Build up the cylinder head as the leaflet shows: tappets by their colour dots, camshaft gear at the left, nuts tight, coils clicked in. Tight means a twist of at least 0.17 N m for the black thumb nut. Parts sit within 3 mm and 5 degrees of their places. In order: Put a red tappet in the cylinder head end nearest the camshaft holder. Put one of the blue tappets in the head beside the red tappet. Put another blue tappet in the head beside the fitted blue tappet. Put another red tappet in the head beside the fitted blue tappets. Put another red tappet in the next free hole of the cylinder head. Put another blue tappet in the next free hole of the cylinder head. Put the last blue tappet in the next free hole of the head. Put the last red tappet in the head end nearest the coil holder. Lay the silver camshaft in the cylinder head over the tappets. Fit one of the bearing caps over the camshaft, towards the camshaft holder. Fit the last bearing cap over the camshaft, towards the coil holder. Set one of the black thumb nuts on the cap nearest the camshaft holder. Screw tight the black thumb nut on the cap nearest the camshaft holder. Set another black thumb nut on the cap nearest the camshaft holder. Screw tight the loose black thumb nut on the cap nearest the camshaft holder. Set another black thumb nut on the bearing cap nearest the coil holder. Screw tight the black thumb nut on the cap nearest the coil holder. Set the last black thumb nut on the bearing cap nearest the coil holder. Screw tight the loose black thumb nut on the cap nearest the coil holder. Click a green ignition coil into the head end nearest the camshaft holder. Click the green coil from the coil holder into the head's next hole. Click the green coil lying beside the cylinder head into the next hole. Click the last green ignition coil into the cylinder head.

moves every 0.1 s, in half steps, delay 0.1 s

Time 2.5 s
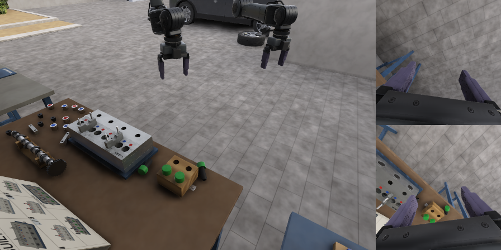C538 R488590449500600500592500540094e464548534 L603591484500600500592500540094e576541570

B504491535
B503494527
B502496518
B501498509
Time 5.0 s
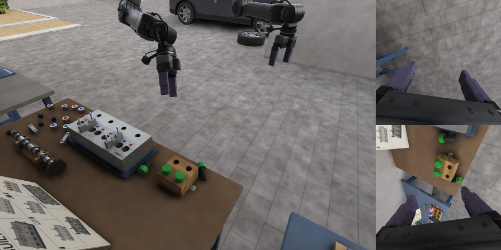C538 R482590407510580441515557581094e429542515 L613591493500600500587500550094e577541576

R447504477467434533500e414452494
R443506489469432534500e415446495
R436506501470432535500e417440497
R427508512472430536500e420434499
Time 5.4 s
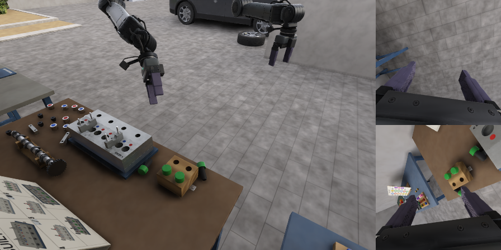C538 R470591402524568431462572558094e410531513 L613591493500600500587500550094e577541576

R420508525474428538500e424428500
R411508537478430539500e429422503
R399508549482432537500e436418504
R385506558483434535500e441414508
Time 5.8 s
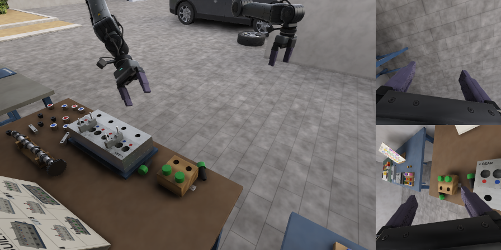C538 R453593407541564436422562512094e393515513 L613591493500600500587500550094e577541576

R364500565487438533500e447410513
R347494571494446534500e456408511
R331484572497452533500e464404510
R320474573500458533500
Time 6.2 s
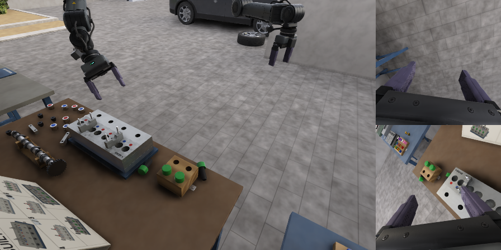C538 R423593421550571451414538467094e381495515 L613591493500600500587500550094e577541576

R310456573504466534500
R310440573507470533500
R318424569508474532500
R331410569510476530500
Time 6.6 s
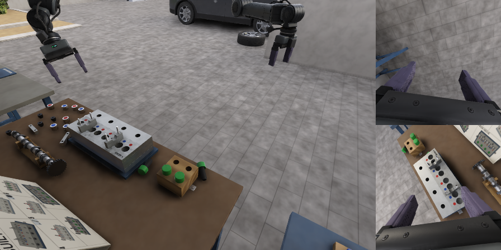C538 R381584437542584466419517443094e376474519 L613591493500600500587500550094e577541576

R346396566511478529500
R361388562512480527500
R379384558513482525500
R397382555512484524500
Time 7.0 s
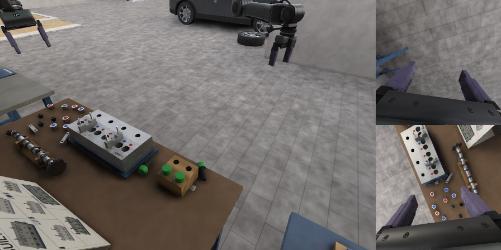C538 R346561452527594479428505431094e377456521 L613591493500600500587500550094e577541576

R415384551511484521500
R430388545513486520500
R444396540512488517500
R456406534510490513500
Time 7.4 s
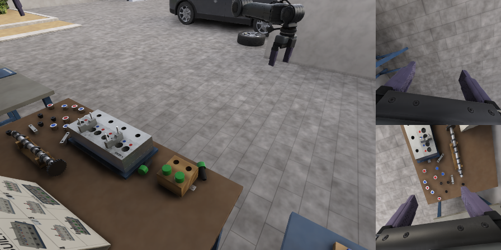C538 R326535464512599490437500423094e382442522 L613591493500600500587500550094e577541576

R464418530509492512500
R473430525510494510500
R483442519508494509500
R489460514505496506500
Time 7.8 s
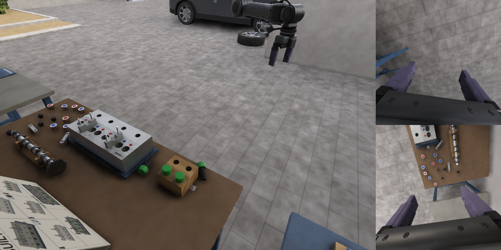C538 R318516470503600497442500419094e386434522 L613591493500600500587500550094e577541576

R493476510
R496490505
hold
hold
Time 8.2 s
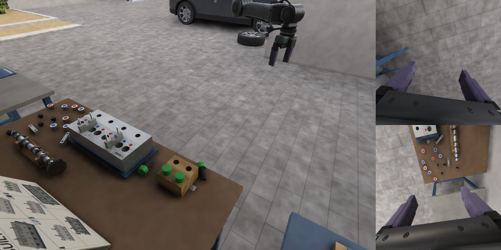C538 R316510473500600500443500418094e388432522 L613591493500600500587500550094e577541576

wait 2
R501500498
R501500496
hold
R500502500
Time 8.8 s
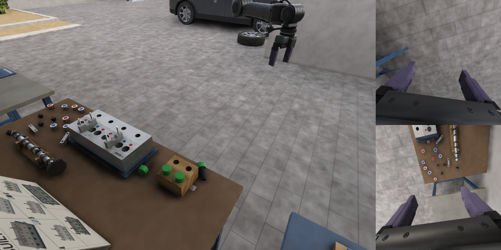C538 R316510472500600500443500418094e388432522 L613591493500600500587500550094e577541576

hold
hold
R500502500 L500502500
R500510500e501510498 L500510500e500510500
R500520500e501522498 L500522500e500522500
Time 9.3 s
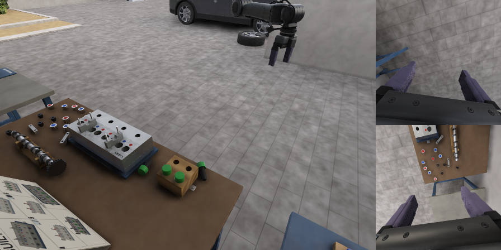C538 R316510472500600500443500418094e388432522 L613591493500600500587500550094e577541576

R500530500e501532498 L500532500e500534500
R500538500e500538500 L500538500e500540500
R500546500500498500500e500542500 L500546500e500542500
R500552500e498544499 L500550500e500542500
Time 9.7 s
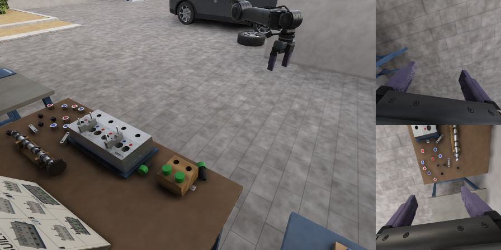C538 R316517472500600500443500418094e388439522 L613598493500600500587500550094e577547576

R500548500e500544497 L500548500e500542500
R500542500e501540498 L500542500e500542500
R500540500e500540500 L500540500e500540500
R500540500e500540500 L500540500e500540500
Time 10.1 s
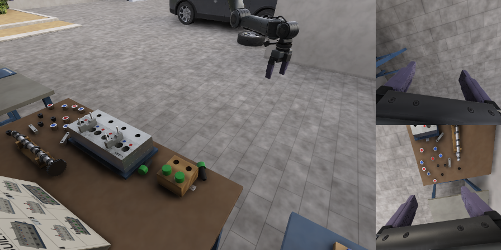C538 R316528472500600500444500417094e388448522 L613609493500600500587500550094e576557576

R500538500e500538500 L500538500e500540500
R500540500e500538500 L500540500e500540500
R500538500e500538500 L500538500e500540500
R500536500e500538500 L500536500e500540500
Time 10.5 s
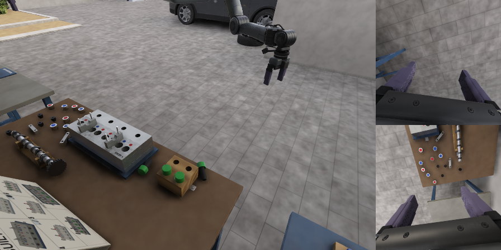C538 R316537472500600500444500417094e388457522 L613618493500600500587500550094e576565576

R501538498e500540500 L500538500e500540500
R500542500e500540500 L500542500e500540500
R499538502e500540500 L500540500e500540500
R500540500e500540500 L500540500e500540500
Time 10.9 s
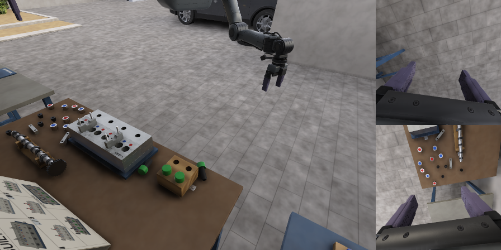C538 R316545472500600500444500417094e388466522 L613626493500600500587500550094e576574576

R500540500e500540500 L500540500e500540500
R500538500e500538500 L500538500e500540500
R500540500e500540500 L500540500e500540500
R501540498e500540500 L500540500e500540500
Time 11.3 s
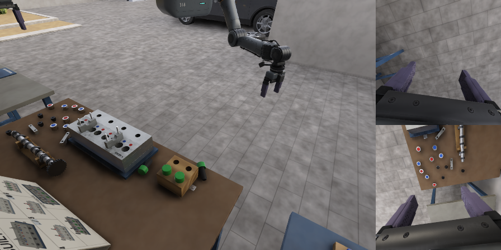C538 R316554472500600500444500417094e388475522 L613635493500600500587500550094e577583576

R500540500e500540500 L500538500e500540500
R500536500e500538500 L500536500e500540500
R500528500e502536501 L500530500e500540500
R500518500e502526501 L500520500e500530500
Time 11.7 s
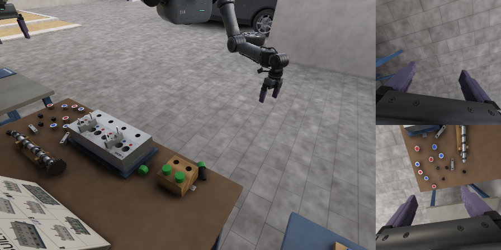C538 R316563472500600500444500417094e388484522 L613644493500600500587500550094e577592576

R500510500e502514501 Le500514500
hold
hold
hold
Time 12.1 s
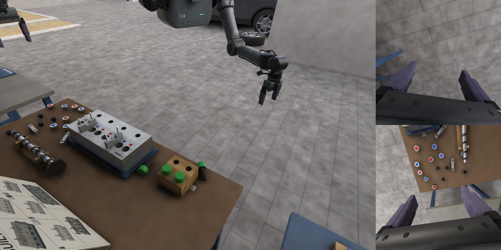C538 R316565472500600500444500417094e388487522 L613646493500600500587500550094e577596576

hold
L500502500
R500504500 L500504500
R500512500e500512500 L500512500e500512500
R500522500e500524500 L500522500e500524500
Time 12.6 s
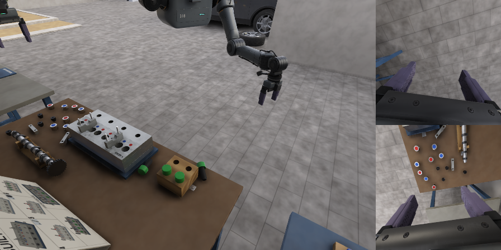C538 R316566472500600500444500417094e388488522 L613647493500600500587500550094e577596576

R500532500e500532500 L500532500e500534500
R500538500e500538500 L500540500e500538500
R500548500e498542499 L500548500e500542500
R499552502e498544499 L500552500e499542502
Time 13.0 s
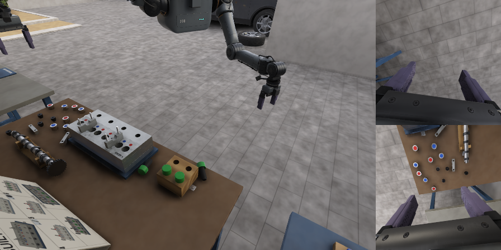C538 R316574472500600500444500417094e388494522 L613655493500600500587500550094e577603576

R500548500e498542499 L500546500e500542500
R500540500e500540500 L500540500e500540500
R500538500e500540500 L500540500e500540500
R499540502e500540500 L500542500e500540500
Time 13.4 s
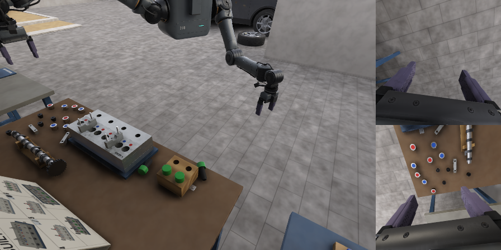C538 R316584472500600500444500417094e388504522 L613665493500600500587500550094e576612576

R500540500e500540500 L500540500e500540500
R501540498e500540500 L500540500e500540500
R500538500e500538500 L500538500e500540500
R500540500e500540500 L500540500e500540500
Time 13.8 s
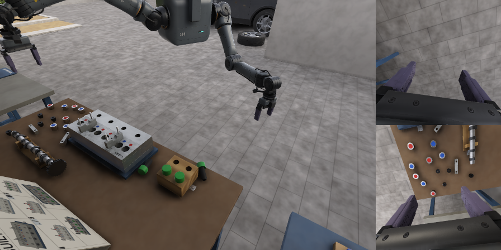C538 R316593472500600500444500417094e388513522 L613674493500600500587500550094e576621576

R500538500e500540500 L500538500e500540500
R500540500e500540500 L500538500e500540500
R500540500e500540500 L500540500e500540500
R500540500e500540500 L500542500e500540500
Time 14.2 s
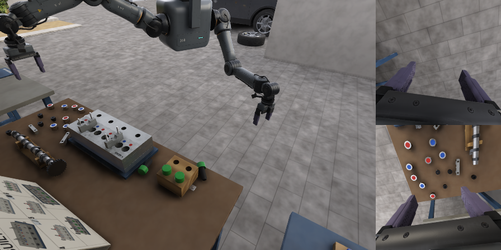C538 R316602472500600500444500417094e388522522 L613683493500600500587500550094e576630576

R500538500e500540500 L500540500e500540500
R500540500e500540500 L500538500e500540500
R500540500e500540500 L500538500e500540500
R500540500e500538500 L500540500e500540500
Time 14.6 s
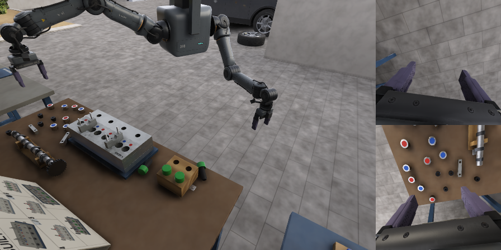C538 R316611472500600500444500417094e388531522 L613692493500600500587500550094e576639576

R500538500e500538500 L500538500e500540500
R500536500e502538501 L500536500e500540500
R500528500e502536501 L500530500e500540500
R500520500e502528501 L500520500e500530500
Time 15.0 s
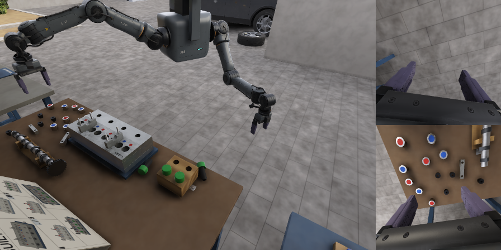C538 R316619472500600500444500417094e388539522 L613700493500600500587500550094e576648576

L500508500e500514500
hold
hold
hold
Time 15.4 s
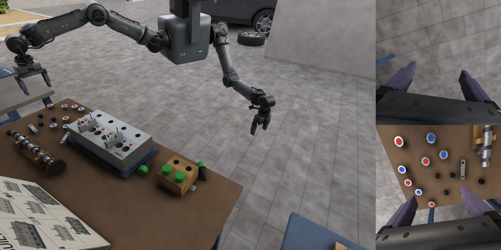C538 R316621472500600500444500417094e388543522 L613702493500600500587500550094e577652576

hold
R493500512500500500460 L500502500
R484504528500500500460
R474528543500500500460
R466558554
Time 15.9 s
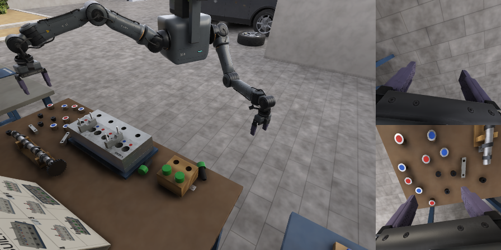C538 R314621475500600500444500417094e387543523 L613702493500600500587500550094e576652576

R464574560500502500460
R462576562502502501470
R461576564
R462574562
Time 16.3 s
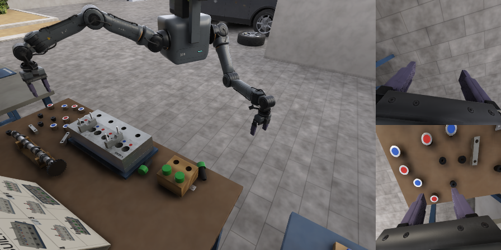C538 R306635488500600500443500418048e381549527 L613702493500600500587500550094e576652576

R465572559
R468570551
R480558533
R489544514
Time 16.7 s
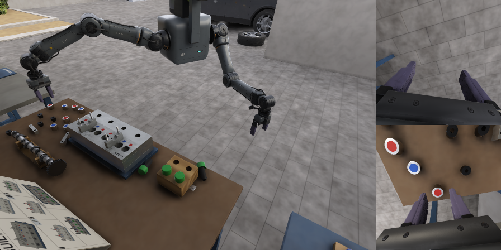C538 R299652501500600500443500418047e375559531 L613702493500600500587500550094e576652576

R495524504
hold
hold
R500500500
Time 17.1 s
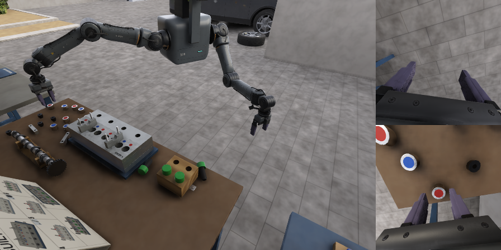C538 R297658502500600500443500418047e373563532 L613702493500600500587500550094e576652576

R500502500
R500512500
R501522498
R501526498
R500520500
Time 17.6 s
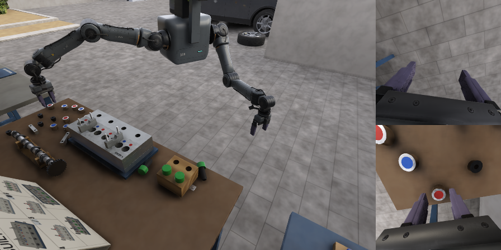C538 R297660502500600500443500418047e373565531 L613702493500600500587500550094e576652576

R500512500
hold
hold
R500500500498500499460
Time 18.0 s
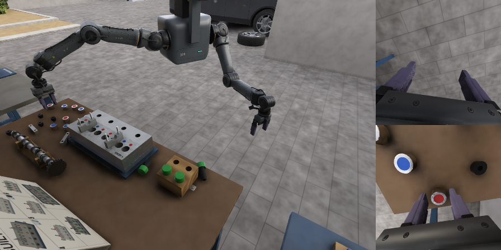C538 R297663502500600500443500418047e372567531 L613702493500600500587500550094e576652576

R500500500498500499460
R500500500500500500460
hold
hold
